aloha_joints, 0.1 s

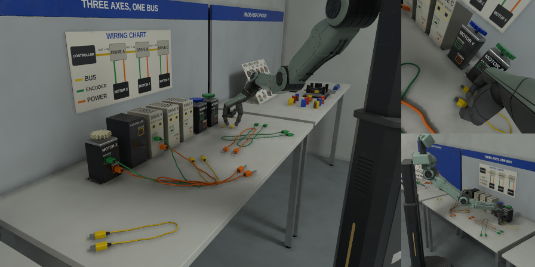R joints 17 46 40 35 -72 -69, 778 -82 29, -2 2 -100, 69 72 0, 14, tips 20 33 149, 20 80 150, 8 52 89, -13 48 80. Torso joints 674. Base. Camera -560 838 521, 83 -45 -32, -48 -88 0
[0.291, 0.810, 0.698, 0.613, -1.260, -1.205, 0.13, 0.020, 0.033, 0.149, 0.020, 0.080, 0.150, 0.008, 0.052, 0.089, -0.013, 0.048, 0.080, 0.674, 0.000, 0.000, 0.000]

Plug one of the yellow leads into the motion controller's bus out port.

[0.291, 0.817, 0.658, 0.620, -1.229, -1.227, 0.12, 0.020, 0.033, 0.149, 0.020, 0.080, 0.150, 0.008, 0.052, 0.090, -0.013, 0.048, 0.080, 0.674, 0.000, 0.000, 0.000]
